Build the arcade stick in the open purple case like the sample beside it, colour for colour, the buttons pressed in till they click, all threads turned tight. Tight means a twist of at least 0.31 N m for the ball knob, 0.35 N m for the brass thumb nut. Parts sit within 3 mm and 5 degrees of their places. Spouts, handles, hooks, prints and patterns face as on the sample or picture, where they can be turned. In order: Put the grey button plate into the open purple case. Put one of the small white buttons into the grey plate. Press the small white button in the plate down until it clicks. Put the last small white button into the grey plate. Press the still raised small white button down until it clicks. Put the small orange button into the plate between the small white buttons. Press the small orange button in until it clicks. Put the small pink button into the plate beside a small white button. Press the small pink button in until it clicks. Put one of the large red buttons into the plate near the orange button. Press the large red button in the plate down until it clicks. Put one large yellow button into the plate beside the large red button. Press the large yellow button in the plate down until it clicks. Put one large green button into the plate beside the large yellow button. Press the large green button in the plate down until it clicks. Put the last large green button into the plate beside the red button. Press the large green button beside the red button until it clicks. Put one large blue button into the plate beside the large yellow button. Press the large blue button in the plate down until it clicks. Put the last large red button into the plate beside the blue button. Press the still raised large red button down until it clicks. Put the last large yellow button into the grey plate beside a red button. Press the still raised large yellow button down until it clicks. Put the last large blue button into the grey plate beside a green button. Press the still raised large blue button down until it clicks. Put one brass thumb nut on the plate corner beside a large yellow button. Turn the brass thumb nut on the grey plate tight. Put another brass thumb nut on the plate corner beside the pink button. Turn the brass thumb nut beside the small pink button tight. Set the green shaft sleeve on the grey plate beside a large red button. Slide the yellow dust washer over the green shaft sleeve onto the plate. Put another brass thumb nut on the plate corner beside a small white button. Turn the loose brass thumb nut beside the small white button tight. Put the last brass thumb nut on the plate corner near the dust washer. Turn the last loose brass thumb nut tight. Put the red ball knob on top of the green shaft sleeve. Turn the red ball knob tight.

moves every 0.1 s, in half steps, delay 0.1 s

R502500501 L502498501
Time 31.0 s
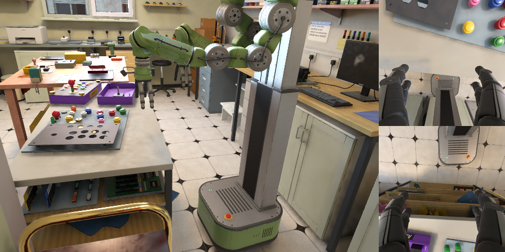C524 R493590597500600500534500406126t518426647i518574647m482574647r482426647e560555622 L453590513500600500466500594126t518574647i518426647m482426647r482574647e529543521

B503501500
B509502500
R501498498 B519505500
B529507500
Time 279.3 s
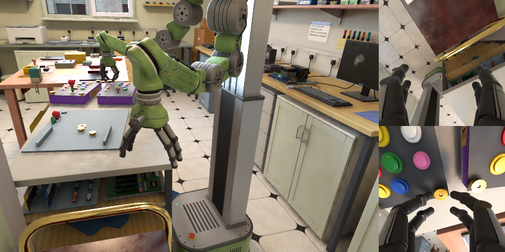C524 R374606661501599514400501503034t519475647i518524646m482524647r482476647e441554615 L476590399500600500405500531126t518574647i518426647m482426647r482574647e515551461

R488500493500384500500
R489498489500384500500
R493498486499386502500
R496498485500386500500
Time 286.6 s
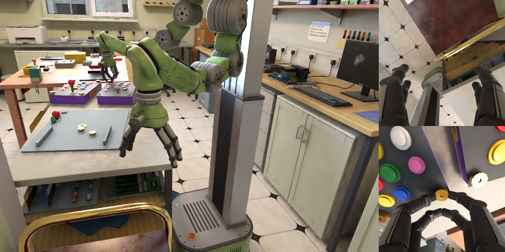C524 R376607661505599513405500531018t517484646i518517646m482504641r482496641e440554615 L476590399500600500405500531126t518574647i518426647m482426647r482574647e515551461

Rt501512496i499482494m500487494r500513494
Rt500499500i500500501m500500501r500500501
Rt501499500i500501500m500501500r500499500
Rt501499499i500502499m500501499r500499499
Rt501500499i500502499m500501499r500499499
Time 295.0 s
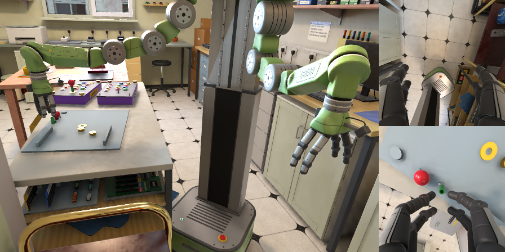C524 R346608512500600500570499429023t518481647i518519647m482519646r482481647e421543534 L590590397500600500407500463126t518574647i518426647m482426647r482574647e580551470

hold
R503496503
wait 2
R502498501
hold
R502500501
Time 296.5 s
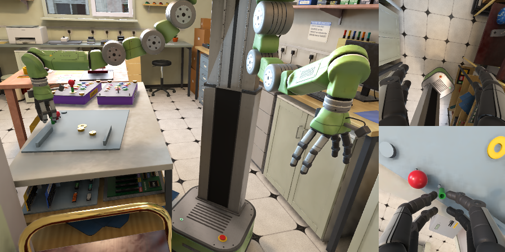C524 R346614512501600500570499429014t518485647i518516647m482516647r482485647e420545533 L590590397500600500407500463126t518574647i518426647m482426647r482574647e580551470

R502498501t500506500i500495500m500495500r500505500
Rt500500499i500500499m500495500r500505500
Ri500500499m500495500r500505500
R504500502t500499499m500495500r500505500
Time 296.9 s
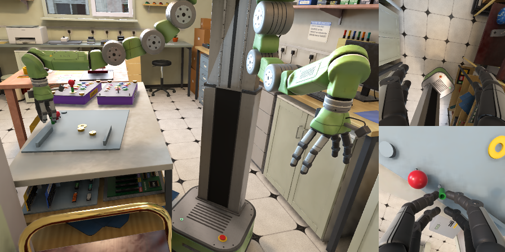C524 R346614512500600500570499429010t518488648i518514648m482511647r482490647e420544533 L590590397500600500407500463126t518574647i518426647m482426647r482574647e580551470

Rm500495500r500505500
Rt500504499i500494498m500495498r500505498
R504494502t500511496i500485494m500487493r500513493
R503482503t500516493i500478490m500480488r500521488
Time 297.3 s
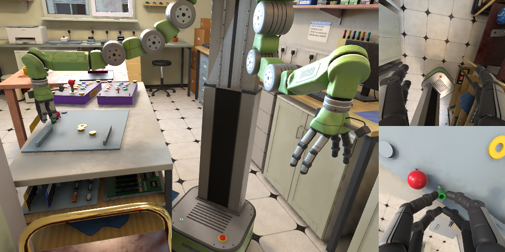C524 R346615512501600500570499429011t518487647i518514647m482507647r482494647e420545533 L590590397500600500407500463126t518574647i518426647m482426647r482574647e580551470

R507468509t500516492i500477489m500480488r500521487
R519458528i500477489m500479488
R535458550500504500500r500521488
R549462578500506500500
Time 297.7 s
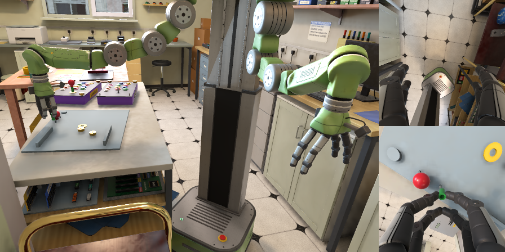C524 R348610515500600500570500429007t518490646i518513646m482505645r482495646e422546535 L590590397500600500407500463126t518574647i518426647m482426647r482574647e580551470

R560468598501506498500t500515493
R567474607501506498500
R568478610501508498500
R569480612501508498500
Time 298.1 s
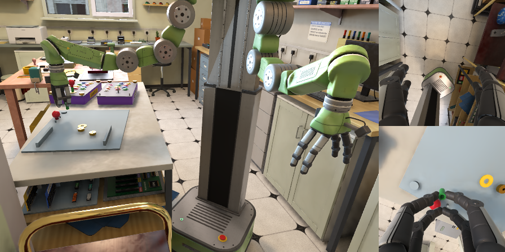C524 R358603533499600499567500426007t518490646i518513646m482505645r482495646e434554545 L590590397500600500407500463126t518574647i518426647m482426647r482574647e580551470

R569480612501508498500
R569478612501508498500
R569478612502508496500
R569478612502508496500e550486535
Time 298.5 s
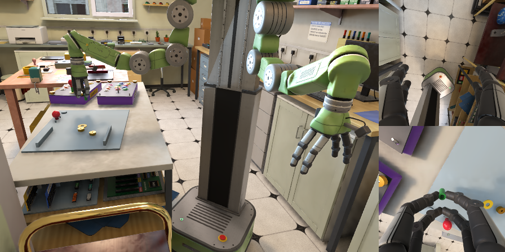C524 R372599555499600499562500422007t518490646i518513646m482505645r482495646e447558554 L590590397500600500407500463126t518574647i518426647m482426647r482574647e580551470

R569480612501508498500
R569480614501508498500
R568482612501506498500
R561482600503506499500
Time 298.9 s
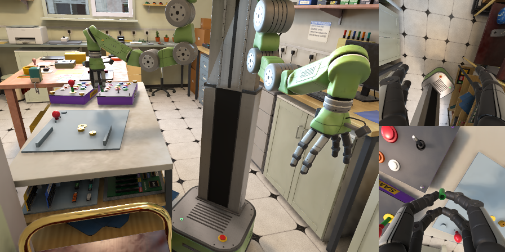C524 R386594578499600499558500418007t518490646i518513646m482505645r482495646e457556561 L590590397500600500407500463126t518574647i518426647m482426647r482574647e580551470

R554486586503506499500
R543492568
R530498552501504498500
R518506529
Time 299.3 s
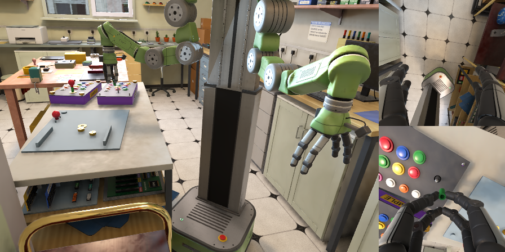C524 R396591596499600500555500416007t518490646i518513646m482505645r482495646e463553565 L590590397500600500407500463126t518574647i518426647m482426647r482574647e580551470

R507506514
hold
hold
hold
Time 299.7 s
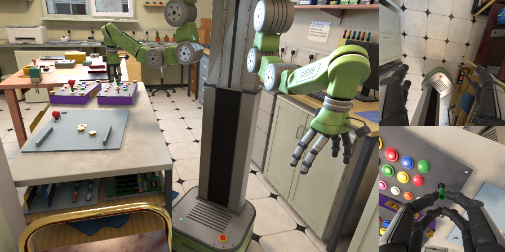C524 R399592600500600500554500416007t518490646i518513646m482505645r482495646e464554566 L590590397500600500407500463126t518574647i518426647m482426647r482574647e580551470

R502500501
Re503480499
Re503480499
Re501484498
R502498501500500500500
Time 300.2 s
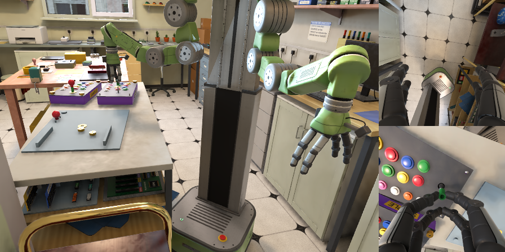C524 R399592600500600500554500416007t518490646i518513646m482505645r482495646e464552566 L590590397500600500407500463126t518574647i518426647m482426647r482574647e580551470

hold
Re503492499 Le500502500
hold
hold
R501502503
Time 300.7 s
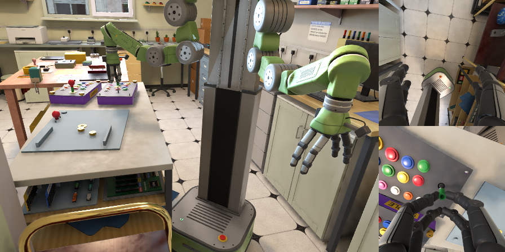C524 R399592599500600500554500416007t518490646i518513646m482505645r482495646e464551566 L590590397500600500407500463126t518574647i518426647m482426647r482574647e580551470

R498500504
R496502505
hold
R499504502
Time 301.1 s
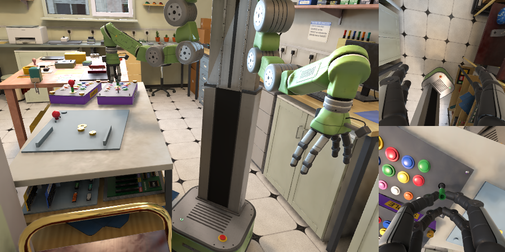C524 R398593600500600500554500416007t518490646i518513646m482505645r482495646e464551566 L590590397500600500407500463126t518574647i518426647m482426647r482574647e580551470

R501508503
R502510501
R502510501
R502512501
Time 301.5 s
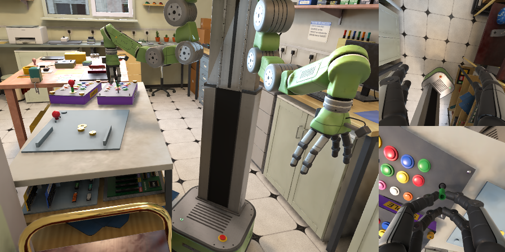C524 R398594600500600500554500416007t518490646i518513646m482505645r482495646e464552567 L590590397500600500407500463126t518574647i518426647m482426647r482574647e580551470

R501512503
R501512503
R502510501
R502510501
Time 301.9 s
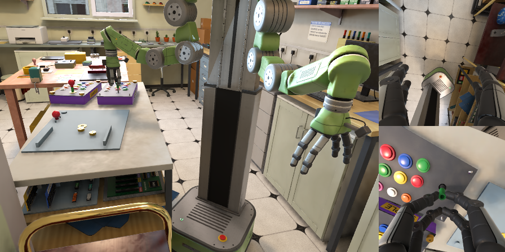C524 R398597600500600500554500416007t518490646i518513646m482505645r482495646e464554566 L590590397500600500407500463126t518574647i518426647m482426647r482574647e580551470

R502512501
R501512503
R502512501
R502512501
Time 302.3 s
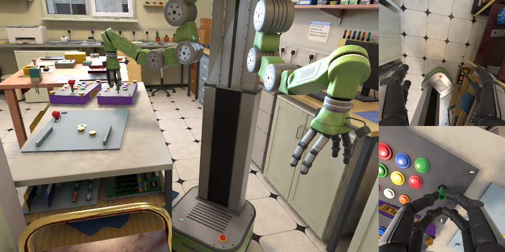C524 R398599600500600500554500416007t518490646i518513646m482505645r482495646e464556566 L590590397500600500407500463126t518574647i518426647m482426647r482574647e580551470

R502512501
R501510503
R501510503
R500512500
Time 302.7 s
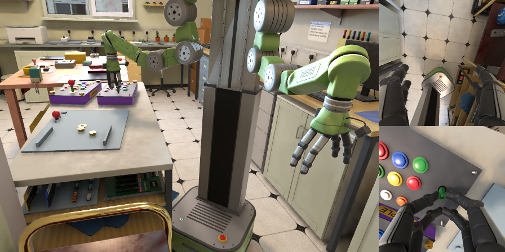C524 R398602600500600500554500416007t518490646i518513646m482505645r482495646e464557566 L590590397500600500407500463126t518574647i518426647m482426647r482574647e580551470

R500510500
hold
hold
hold
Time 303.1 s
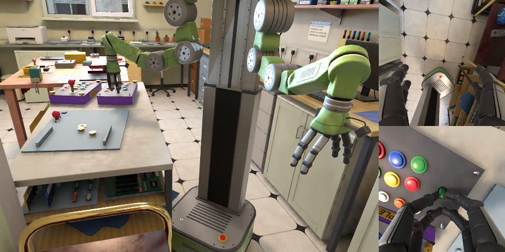C524 R398603600500600500554500416008t518489646i518513646m482506646r482495646e465558566 L590590397500600500407500463126t518574647i518426647m482426647r482574647e580551470

Rt500508497i500488495m500489495r500511495
Rt500501500i500499500m500499500r500501500
Rt500499500i500501500m500501500r500499500
Rt500499500i500502500m500501500r500499500
Rt500498499m500502499r500498499
Rt500497499i500502499m500502499r500498499
R501500503t500492500i500507500m500511500r500488500
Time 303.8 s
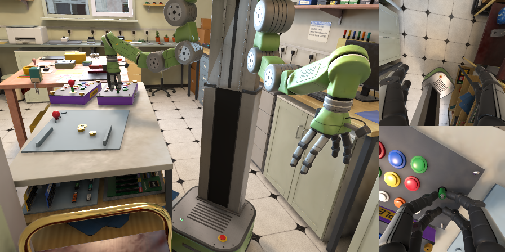C524 R398604600500600500554500416013t518487646i518515646m482508646r482492646e465558566 L590590397500600500407500463126t518574647i518426647m482426647r482574647e580551470

Rm500511501
Rt500496501i500504501r500490501
Ri500500501
Ri500499500m500502500
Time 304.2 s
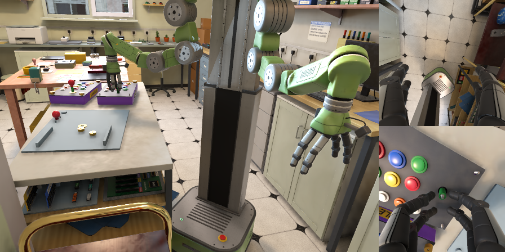C524 R398604600500600500554500416025t518480647i518521647m482518646r482482646e464558566 L590590397500600500407500463126t518574647i518426647m482426647r482574647e580551470

hold
Rm500501500r500499500
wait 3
R502500501
hold
hold
R500482500
R500466496t500497500i500502500m500503500r500498500
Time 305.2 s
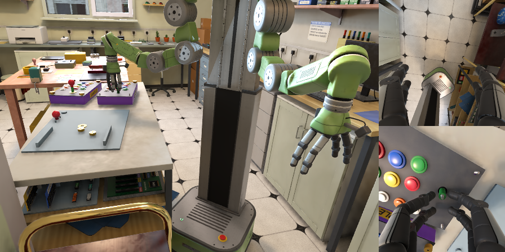C524 R398604600500600500554500416024t518480647i518520647m482520646r482480647e465558566 L590590397500600500407500463126t518574647i518426647m482426647r482574647e580551470

R495458476500508500500t500492500i500508500m500508500r500492500
R491464450500516500500t500489500i500511500m500511500r500489500
R482482416500526500500i500509500r500491500
R476502389498534499500e501508468
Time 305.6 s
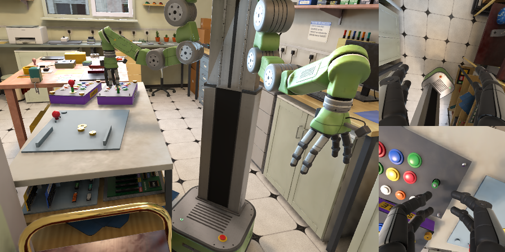C524 R396596593500600501547501412040t518472647i518528647m482527646r482472647e464555565 L590590397500600500407500463126t518574647i518426647m482426647r482574647e580551470

R475516376498538499500e500514465
R474518373500540500500e495516465
R474520373499540502500
R472520373497540501500
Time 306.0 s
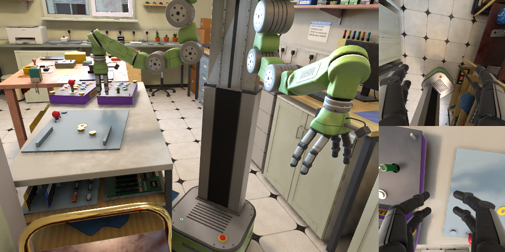C524 R390600564500600501518501402046t518469647i518531647m482531646r482469647e463559556 L590590397500600500407500463126t518574647i518426647m482426647r482574647e580551470

R472518373497540501500
R475520372497540501500
R475520372497540501500
R476518374497540501500
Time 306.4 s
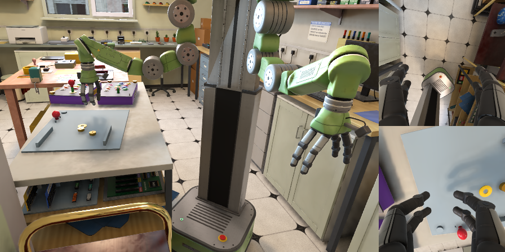C524 R385604537500600501490501401046t518469647i518531647m482531646r482469647e457564548 L590590397500600500407500463126t518574647i518426647m482426647r482574647e580551470

R477516386497536501500
R482514401497532501500
R487512425497524501500
R491512446497518501500
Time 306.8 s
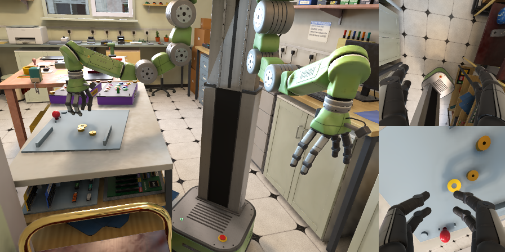C524 R381607518501600501469501405046t518469647i518531647m482531646r482469647e452565541 L590590397500600500407500463126t518574647i518426647m482426647r482574647e580551470

R496510470
R498506490499504502500
R500502500
R499500502
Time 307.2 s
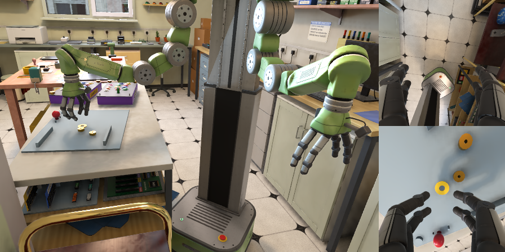C524 R380609512500600500463500407046t518469647i518531647m482531646r482469647e450566538 L590590397500600500407500463126t518574647i518426647m482426647r482574647e580551470

hold
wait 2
R502510501
R502520501
R502530501
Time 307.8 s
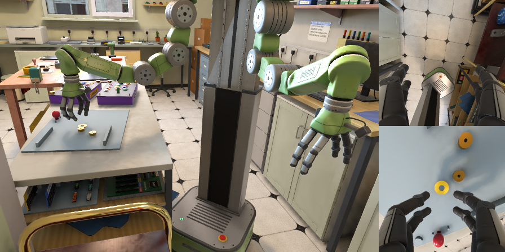C524 R380610512500600500463500407046t518469647i518531647m482531646r482469647e450567538 L590590397500600500407500463126t518574647i518426647m482426647r482574647e580551470

R501532503
R501532503
R501524503
R502516501
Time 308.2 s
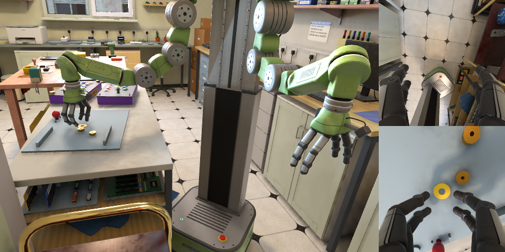C524 R380617512500600500463500407046t518469647i518531647m482531646r482469647e451569538 L590590397500600500407500463126t518574647i518426647m482426647r482574647e580551470

R502510501
hold
hold
hold
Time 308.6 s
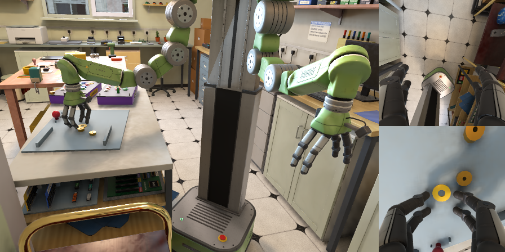C524 R380619512500600500463500407046t518469647i518531646m482531646r482469646e451570538 L590590397500600500407500463126t518574647i518426647m482426647r482574647e580551470

Rt500503500i500498500m500498500r500503500
Rt500509500i500492500m500492500r500508500
Rt500512500i500488500m500488500r500512500
Rt500513500i500488500m500488500r500512500
Rt500511500i500488500m500488500r500512500
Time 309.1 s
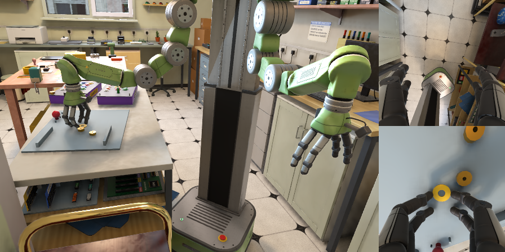C524 R380619512500600500463500407027t518479647i518522647m482521647r482478647e451570538 L590590397500600500407500463126t518574647i518426647m482426647r482574647e580551470

Rt500501500i500501500m500495500r500505500
Ri500502500m500495500r500505500
Rt500509497i500488496m500489496r500511496
Rt500526487i500465482m500467481r500533481
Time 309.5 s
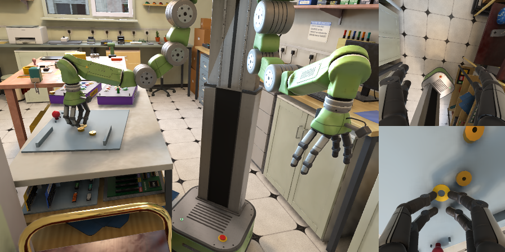C524 R380619512500600500463500407021t518483646i518520646m482515647r482485647e451570538 L590590397500600500407500463126t518574647i518426647m482426647r482574647e580551470

Rt500540475i500448462m500453462r500547462
Rt500542470i500446456m500459462r500542462
Rt500540473i500448460m500462468r500538468
Rt500538475i500450463m500465472r500536472
Rt500537476i500451465m500466473r500534473
Rt500537477i500452466m500466474r500534474
R503502503t500536478i500452467m500467475r500533475
R504492511m500467476r500533476
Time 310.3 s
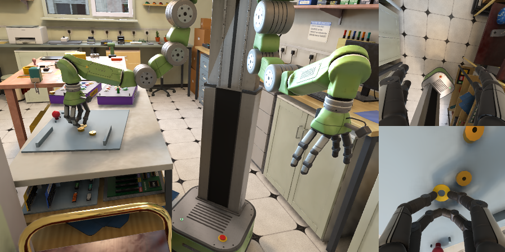C524 R380619512500600500463500407019t518484646i518518646m482504641r482495642e451570538 L590590397500600500407500463126t518574647i518426647m482426647r482574647e580551470

R506480522i500453468m500468476
R511470546500498500500t500534479m500468477r500532477
R515468572t500533480i500453469m500469478r500531478
R520470600500496500500t500532481i500454470m500470479r500530479
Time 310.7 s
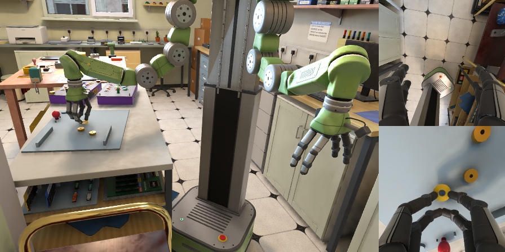C524 R381615518500600500464500407018t518485646i518519647m482504642r482495642e452570540 L590590397500600500407500463126t518574647i518426647m482426647r482574647e580551470

R524468617i500455472m500471480r500529480
R526468627501496498500t500531482
R527468629501496498500i500456473m500472481r500528481
R527468631501496498500
